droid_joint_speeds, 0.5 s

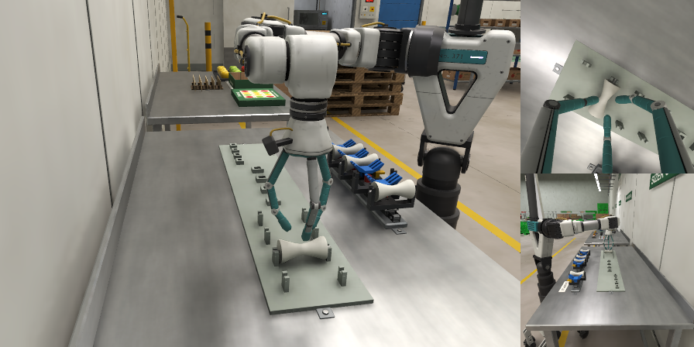R joints 101 37 -97 72 -84 89 -4, 647 -179 73, 0 0 -100, -78 -62 0, 38, tips 0 -25 199, 22 12 200, -22 13 200. Torso joints 291. Base. Camera 1272 65 438, -82 -43 -37, -47 88 2

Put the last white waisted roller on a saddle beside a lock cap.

[-0.08, 0.00, -0.02, 0.00, -0.04, -0.08, 0.00, 0.74, 0.000, 0.000, 0.000, 0.000, 0.000, 0.000, 0.000, 0.000, 0.000, 0.000, 0.000, 0.000, 0.000]
